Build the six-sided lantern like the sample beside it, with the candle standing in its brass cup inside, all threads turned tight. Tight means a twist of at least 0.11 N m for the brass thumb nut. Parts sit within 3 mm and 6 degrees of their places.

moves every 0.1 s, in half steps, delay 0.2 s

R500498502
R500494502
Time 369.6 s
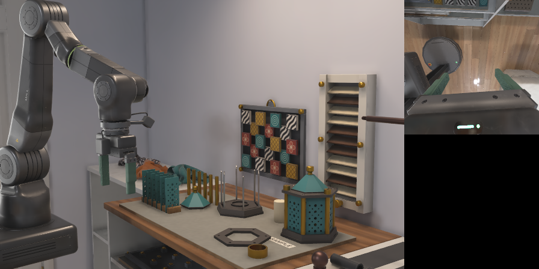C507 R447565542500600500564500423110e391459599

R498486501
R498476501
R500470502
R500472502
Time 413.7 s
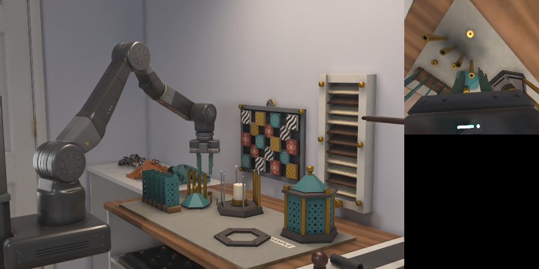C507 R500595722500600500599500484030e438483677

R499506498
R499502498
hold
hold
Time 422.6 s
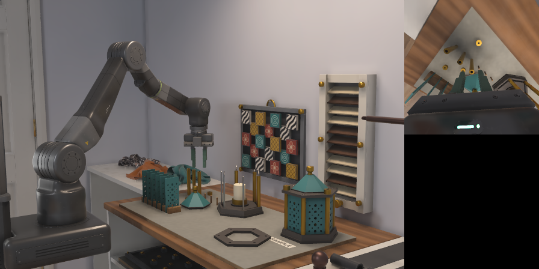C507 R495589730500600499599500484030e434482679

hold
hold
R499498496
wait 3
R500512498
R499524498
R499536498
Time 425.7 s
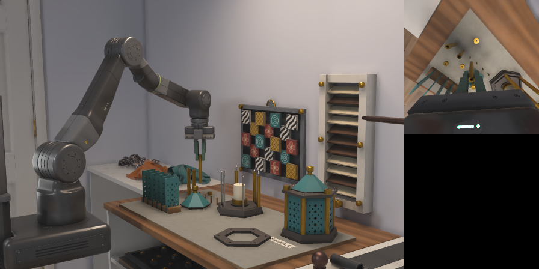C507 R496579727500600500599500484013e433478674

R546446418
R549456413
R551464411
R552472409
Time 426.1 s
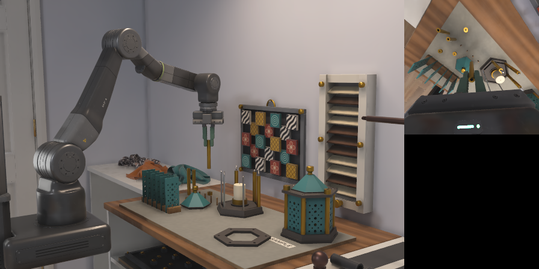C507 R505564712500600500599500484013e433473664

R552476409
R550482407
R550488407
R549492411
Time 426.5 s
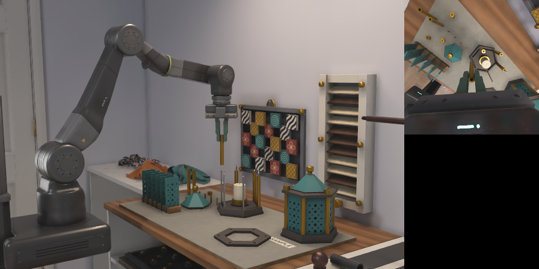C507 R517558692500600501599500484013e437471655

R546496418
R536504432
R525510453
R515514473
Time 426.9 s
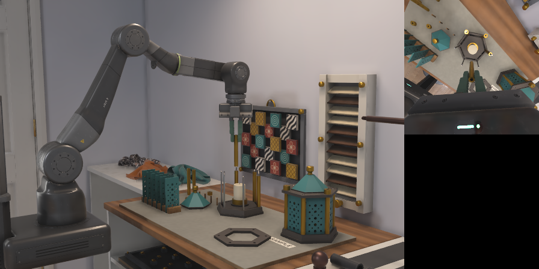C507 R528556673500600500599500484013e442472648

R505516489
R499512498
R498504500
hold
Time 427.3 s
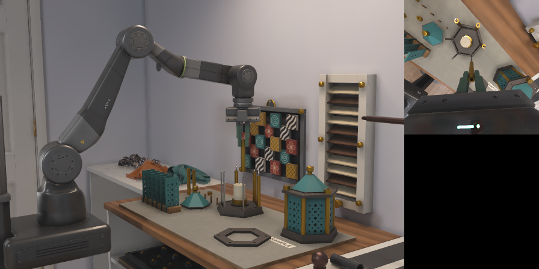C507 R532560665500600500599500484013e446473646

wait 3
R498498501
R497498503
hold
hold
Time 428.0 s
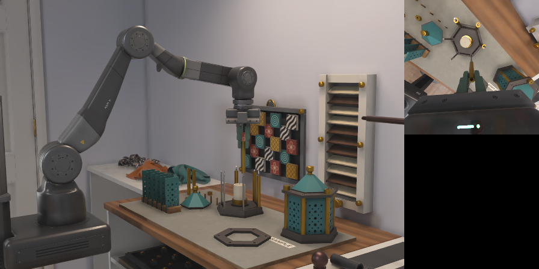C507 R532561666500600500599500484013e446473646

R496498499
hold
hold
R498506500
R498514500
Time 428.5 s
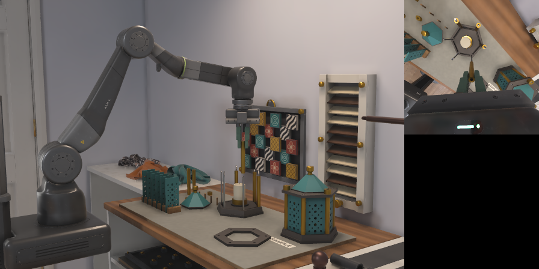C507 R532561666500600500599500484013e446473646

R498518500
R498520500
R498532501
R498548501
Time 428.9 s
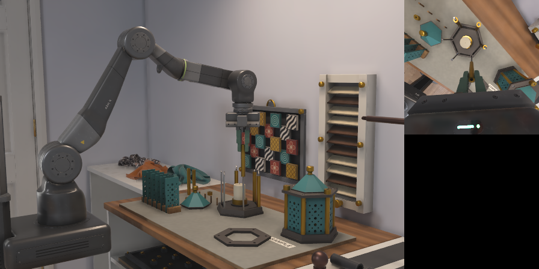C507 R532564666500600500599500484013e447474646

R498564500
R498572500
R496572499
R498564500
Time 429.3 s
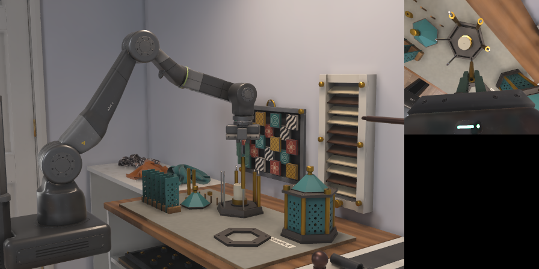C507 R532576666500600500599500484013e450476648

R498552500
R498538500
R496526499
R496514499
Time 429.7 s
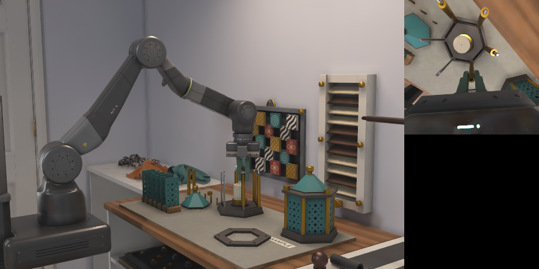C507 R532590666500600500599500484013e455481650

R498504500
hold
hold
R498498500500500500517
hold
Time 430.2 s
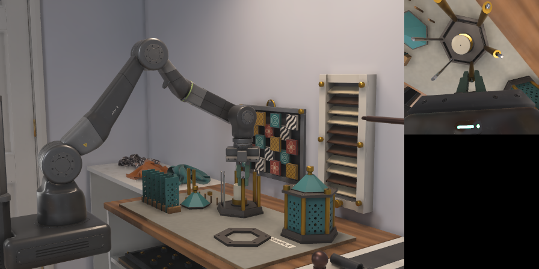C507 R532593666500600500599500484013e456482651

hold
hold
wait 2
R498492500
R498482500
